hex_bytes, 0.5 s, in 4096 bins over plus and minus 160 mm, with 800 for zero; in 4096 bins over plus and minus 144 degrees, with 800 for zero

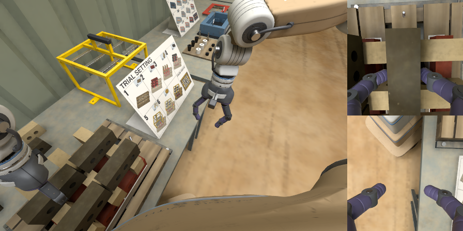R 119 420 295, -9 98 -17, -89 0 46, 53, tips 0 -35 146, 0 34 146. L -294 397 66, -9 98 -17, -89 0 46, 38, tips 0 26 146, 0 -28 147. Base. Camera 612, 0 80 60, 100 0 0

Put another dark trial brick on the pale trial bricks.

80080080080080080093880080080080080080088081F55E8008008009388008688038007B3803800800800
